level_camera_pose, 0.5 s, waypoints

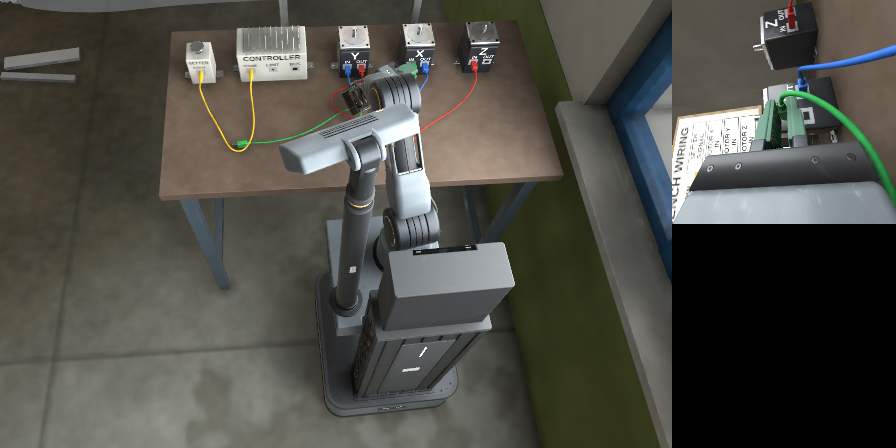R 249 1234 1123, 82 1 57, 0 100 -2, 12. Base. Camera 2163, 2 89 45, 100 -3 0
R562809531582501557500600498012 B500500500

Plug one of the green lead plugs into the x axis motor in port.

R562811531582501557500600498000
